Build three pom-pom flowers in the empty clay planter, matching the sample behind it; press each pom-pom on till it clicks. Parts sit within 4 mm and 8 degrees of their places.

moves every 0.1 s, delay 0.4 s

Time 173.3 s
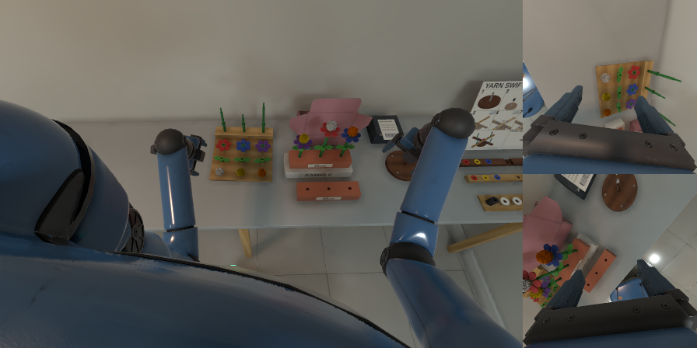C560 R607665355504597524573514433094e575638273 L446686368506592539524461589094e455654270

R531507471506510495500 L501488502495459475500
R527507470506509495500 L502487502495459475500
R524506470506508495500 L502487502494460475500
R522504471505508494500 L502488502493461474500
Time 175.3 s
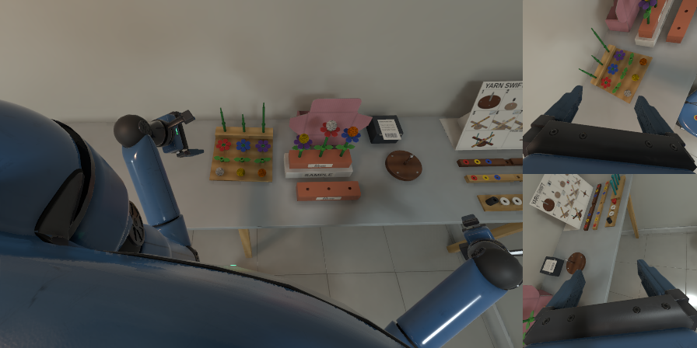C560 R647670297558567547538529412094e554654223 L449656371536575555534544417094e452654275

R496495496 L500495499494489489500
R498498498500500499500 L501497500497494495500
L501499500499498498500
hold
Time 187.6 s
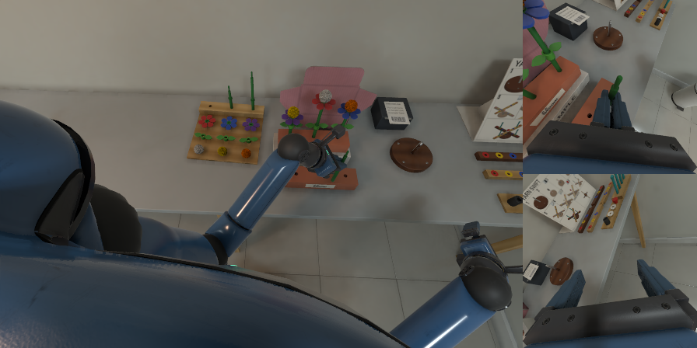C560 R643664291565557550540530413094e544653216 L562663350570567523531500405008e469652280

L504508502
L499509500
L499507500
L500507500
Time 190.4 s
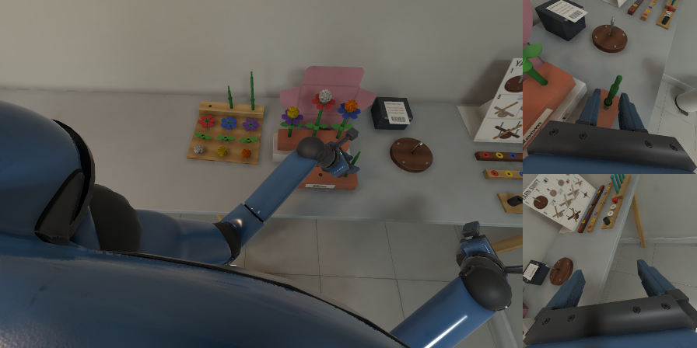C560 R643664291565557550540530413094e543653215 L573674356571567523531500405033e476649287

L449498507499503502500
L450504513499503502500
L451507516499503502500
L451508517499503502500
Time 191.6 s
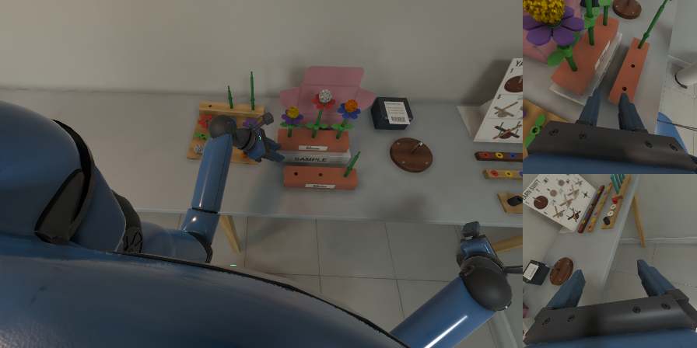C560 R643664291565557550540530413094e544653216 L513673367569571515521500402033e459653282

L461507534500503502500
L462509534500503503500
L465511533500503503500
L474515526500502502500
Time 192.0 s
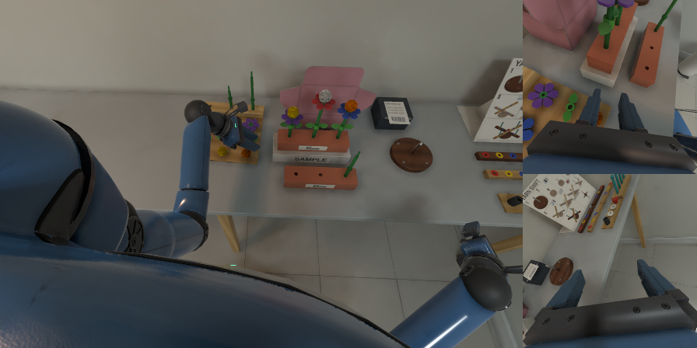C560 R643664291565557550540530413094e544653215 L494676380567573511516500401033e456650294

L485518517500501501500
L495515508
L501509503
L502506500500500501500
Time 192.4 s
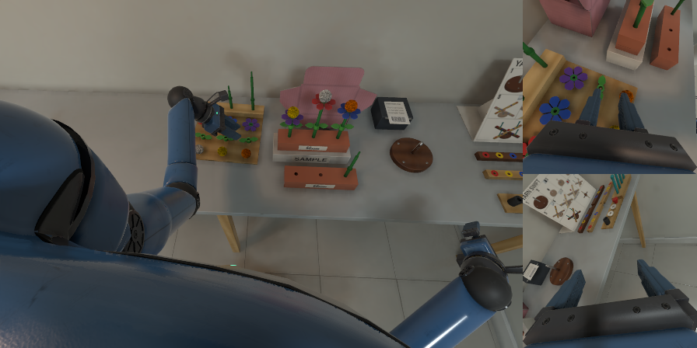C560 R643664291565557550540530413094e544653215 L478681395566575507511500401033e450643310

L501503500
hold
hold
L510503501
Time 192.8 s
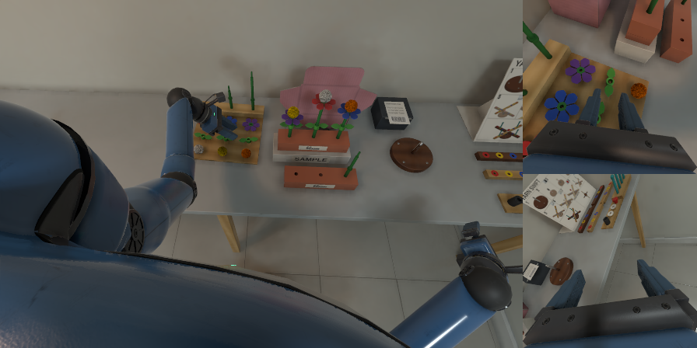C560 R643664291565557550540530413094e544653215 L476687398565576506510500400033e448639315

L521506502500499500500
L528508503
L529510503
L522514502501499500500
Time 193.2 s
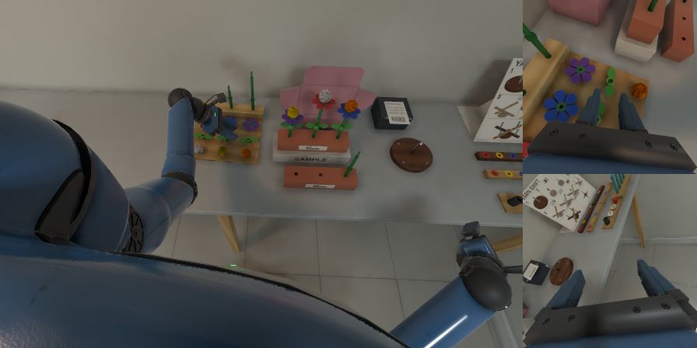C560 R643664291565557550540530413094e544653215 L476688398565576506510500400033e449639315

L512517501
L504514500
L501509500500500500496
L500505500
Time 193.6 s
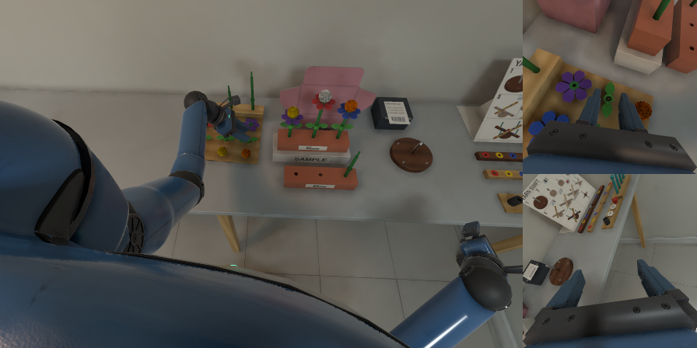C560 R643664291565558550539530413094e543653215 L488692400565576507511500401033e453639316

L500502500
L500501500
L500500500500500500496
hold
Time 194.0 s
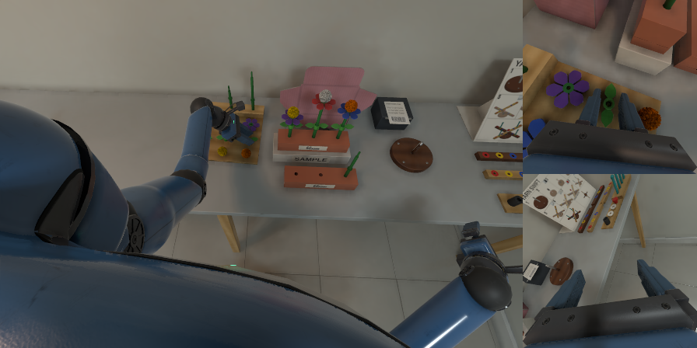C560 R643664291565557550540530413094e544653215 L490697400565576507511500401033e454639316

L500499500500500500496
hold
L500500499500500500496
hold
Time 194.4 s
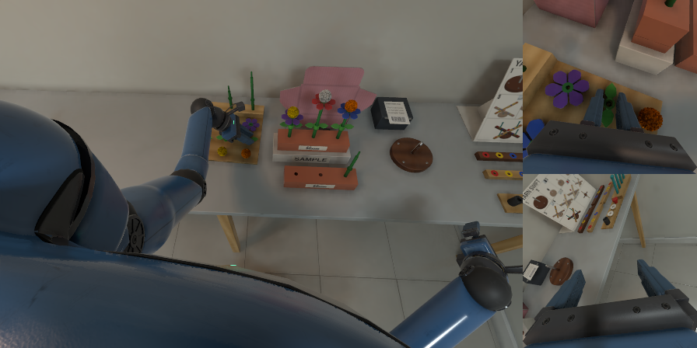C560 R643664291565557550540530413094e544653215 L490698400565576507511500401025e454639317

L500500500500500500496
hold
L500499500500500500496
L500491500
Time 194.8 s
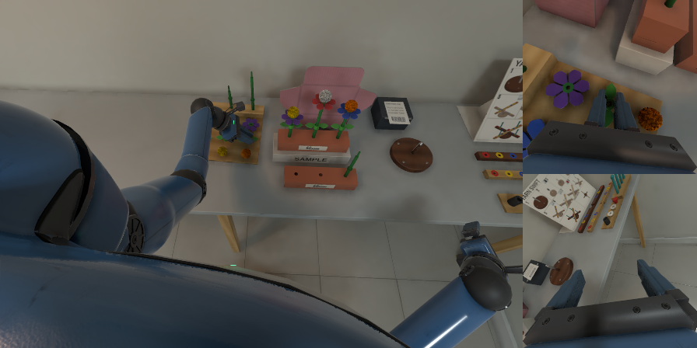C560 R643664291565557550540530413094e544653215 L490698400565576508511500401019e454639317

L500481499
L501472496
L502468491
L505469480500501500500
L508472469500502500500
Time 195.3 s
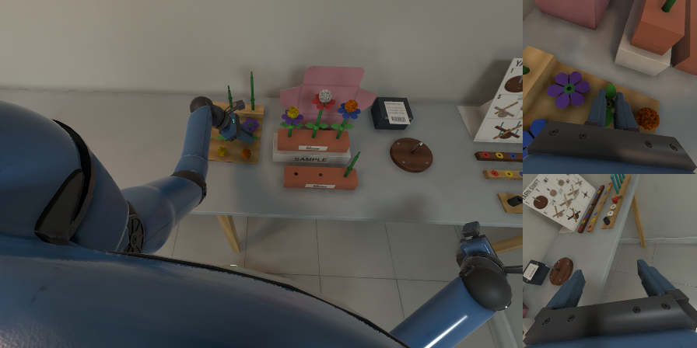C560 R643664291565557550540530413094e544653215 L490695400565576508511500401018e454639316

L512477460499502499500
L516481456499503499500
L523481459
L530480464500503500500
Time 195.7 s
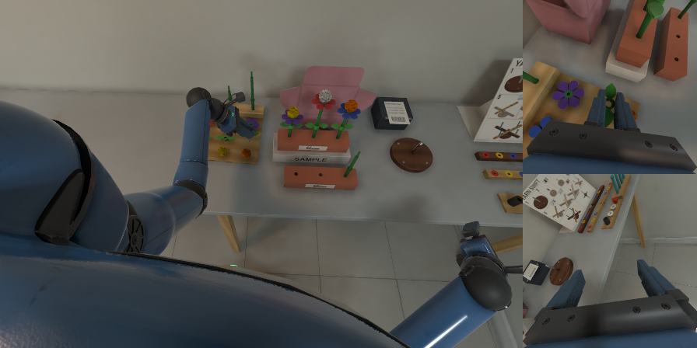C560 R643664291565557550540530413094e544653215 L491682393564576508511501401019e455642311

L536480471500504500500
L540479476499503499500
L543479481499503499500
L543479484500503499500
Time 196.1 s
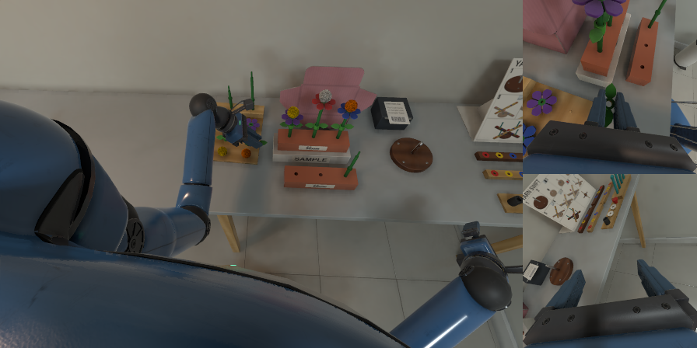C560 R643664291565557550539530413094e544653216 L500673376564576506508501400018e457649297

L544479486500503499500
L545479487500503500500
L545479488500502500500
L545480489500502499500
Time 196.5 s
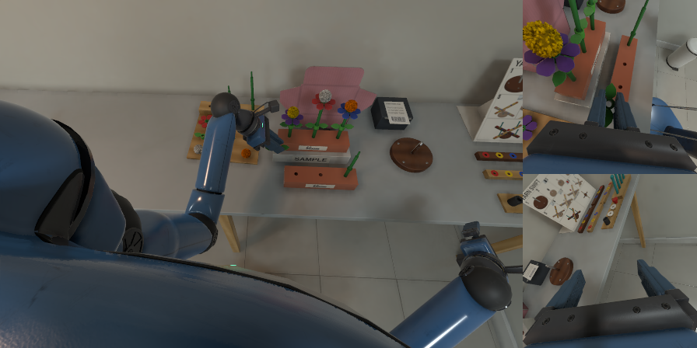C560 R643664291565557550539530413094e544653215 L518664366565576502503500400018e461650293

L545483490500503499500
L544485491
L537490493500501500500
L528496496500501500500
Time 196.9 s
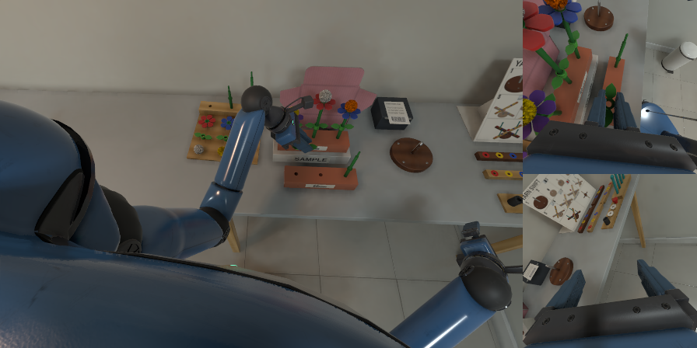C560 R643664291565557550539530413094e544653215 L538655360565576500499500400018e469648296

L518499498
L509500499
L504500499
L502500500
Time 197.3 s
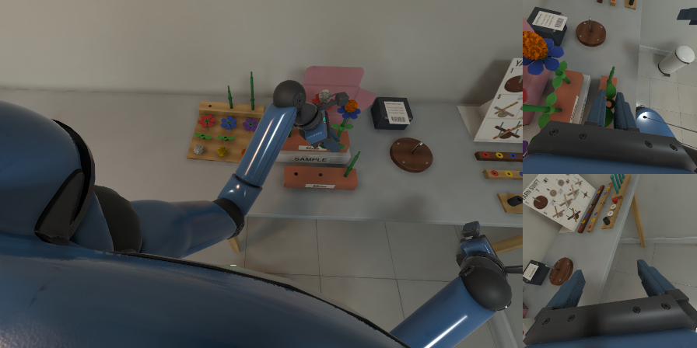C560 R643664291565557550539530413094e543653215 L554650357565576498497500400018e478645300

hold
hold
hold
L510500499500501502500
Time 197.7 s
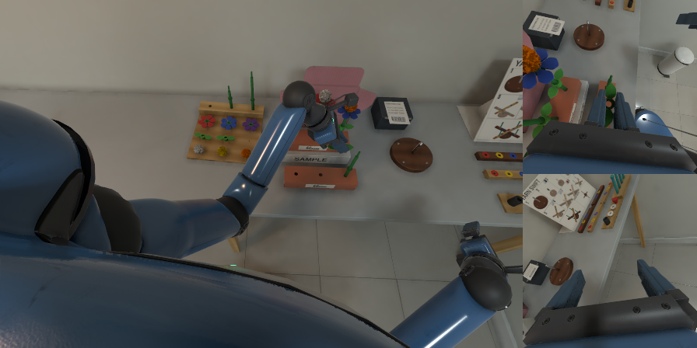C560 R643664291565557550540530413094e544653215 L560650356565576497496500400018e481643301

L521501499500501505500
L528502498501502508500
L531503498501502508500
L525505499501501506500
L515508499500501504500
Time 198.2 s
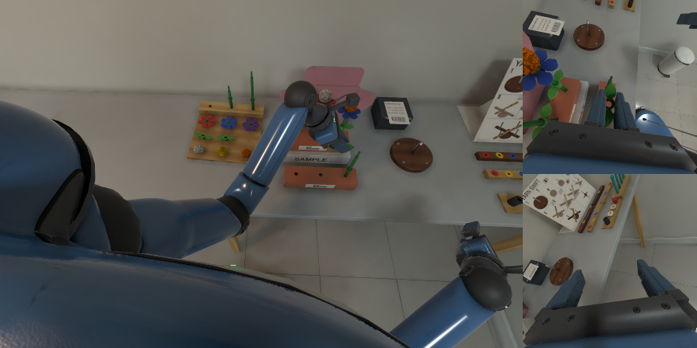C560 R643664291565557550540530413094e544653215 L562650356564577497495500400018e482643301

L506511499
L501513500
L499515500
L500516500
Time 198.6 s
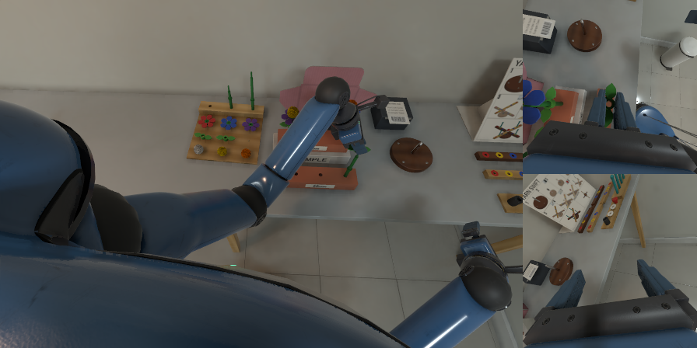C560 R643664291565558550539530413094e543653215 L572651356556583496493500400018e492637305

L500522500
L500527499
L500531499
L500532500
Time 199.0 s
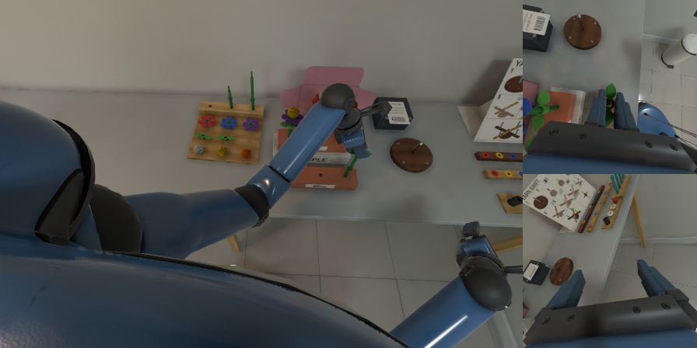C560 R643664291565557550540530413094e544653215 L575657355554584496492500400018e493637304

L500525500
L499517500
L499508500
L500502500
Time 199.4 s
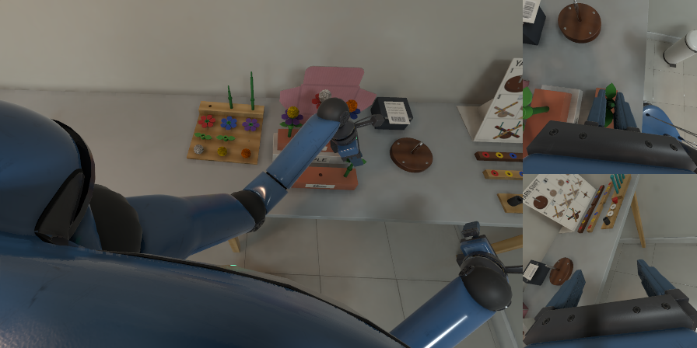C560 R643664291565557550539530413094e543653215 L575669355554584495492499400018e490639302

hold
L500502500500500501500
L499502500500500501516
hold
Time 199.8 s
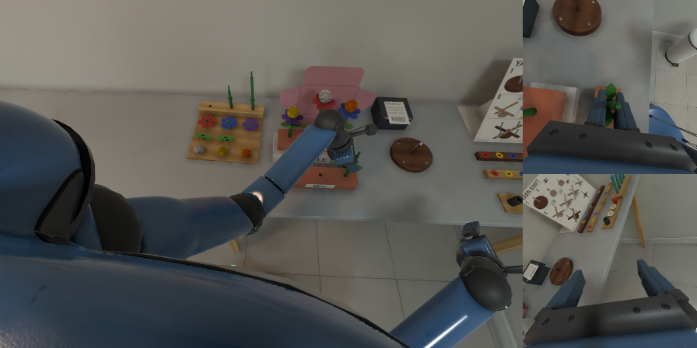C560 R643664291565557550540530413094e544653216 L575676356554584496492500400018e489640301

hold
hold
hold
hold
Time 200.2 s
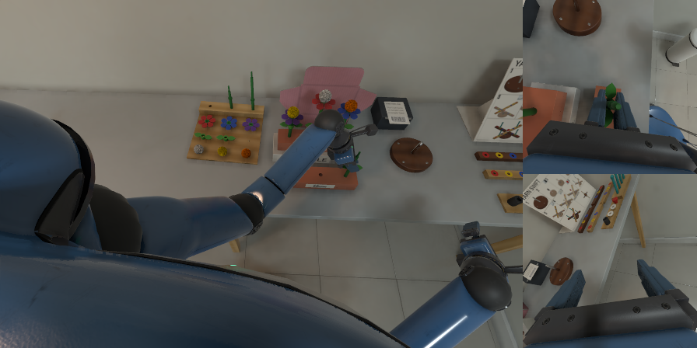C560 R643664291565557550540530413094e544653216 L576676356554584496492500400018e489640301

hold
hold
hold
L489495501
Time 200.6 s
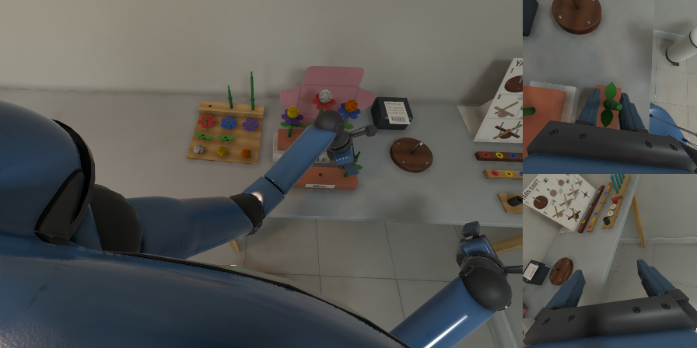C560 R643664291565557550540530413094e544653215 L575677355554584496492500400034e489640301

L476489502
L463485501500499500500
L454483500500498499540
L449484496500495499540
L449488492500493498540
L450491488500491497540
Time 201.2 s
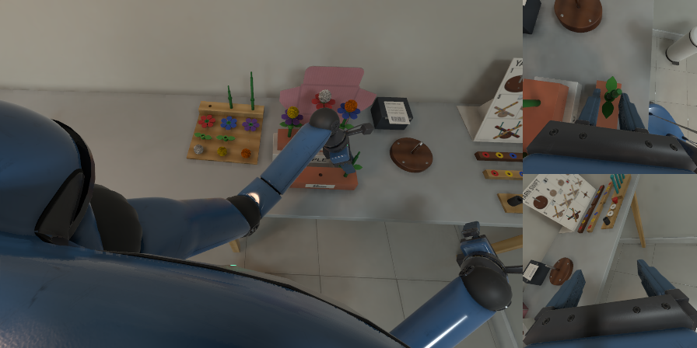C560 R643664291565558550540530413094e543653215 L570675356554584496492500400034e486642300

L450492487499489497538
L449493491499488497500
L448495497500488497500
L448498506501487497500
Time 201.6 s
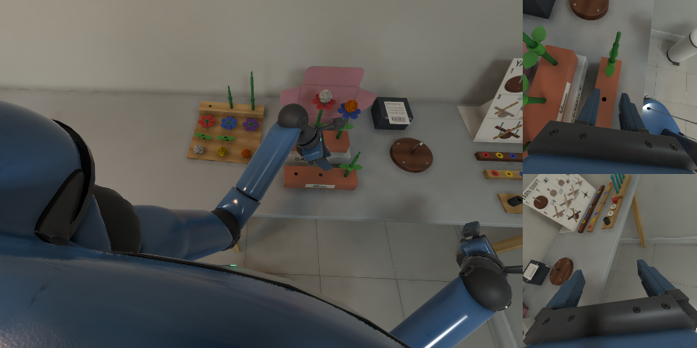C560 R643664291565557550540530413094e544653215 L549668354556583500499501400043e474648293

L449501515501485496500
L452504524501484496500
L455506530501484496500
L457507535502485496500
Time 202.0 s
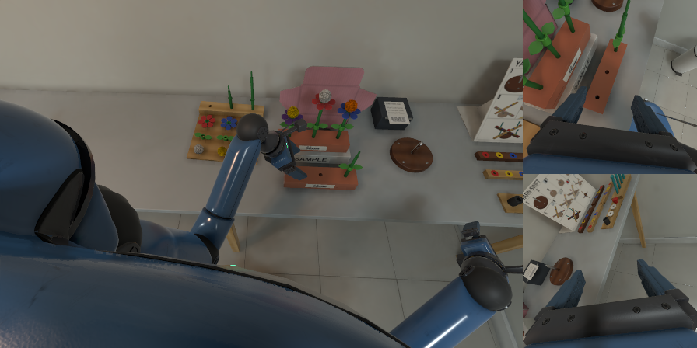C560 R643664291565557550540530413094e544653216 L526665351559580510517500401081e462653279

L460509539502485496500
L463510542502484497500
L464510543502484497500
L465510544503485497500
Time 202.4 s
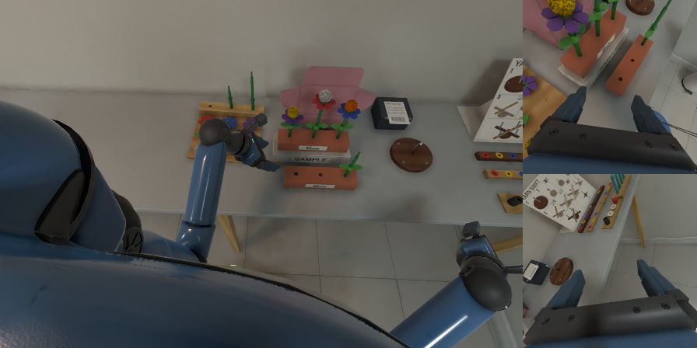C560 R643664291565557550540530413094e544653216 L508666358560577523536500407081e457654273

L466510545503485497500
L465511545503485497500
L465512544504485498500
L467513544504485498500
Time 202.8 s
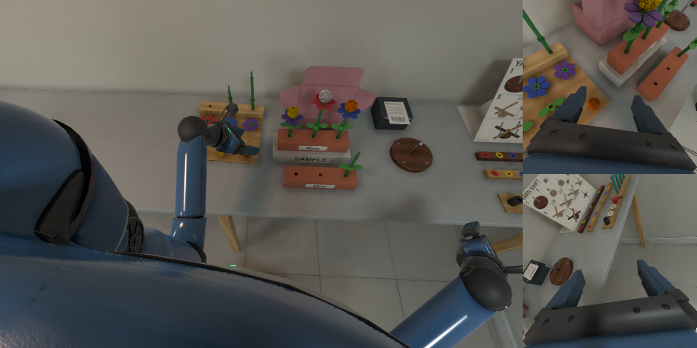C560 R643664291565557550540530413094e544653215 L490670375557572539557499418081e455654278

L469515543503485498500
L477518535503489499500
L487519524502493499500
L495516514501496500500
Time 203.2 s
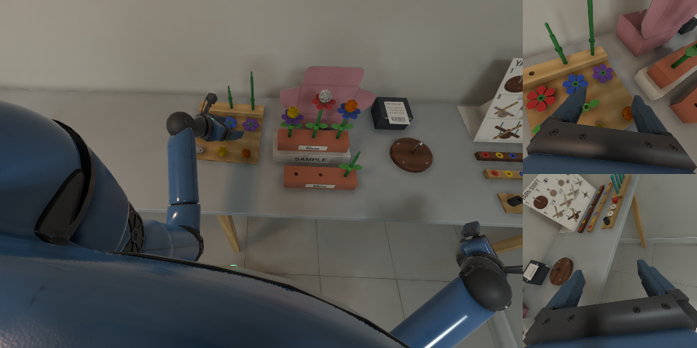C560 R643664291565557550540530413094e544653215 L473675397549567556575500434081e453652286

L499510507
L501506502
hold
L500501500
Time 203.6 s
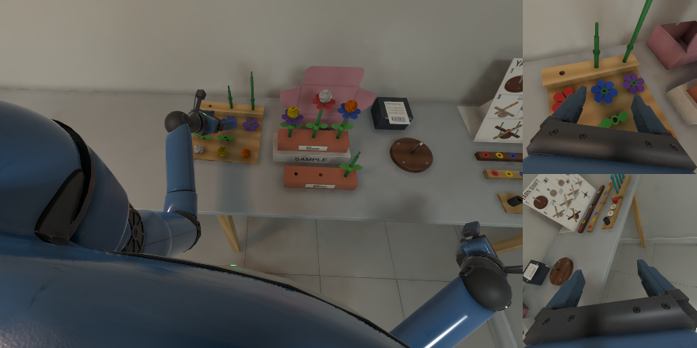C560 R643664291565557550540530413094e544653215 L463682410542564565584500446081e451650294

hold
hold
hold
L504504507
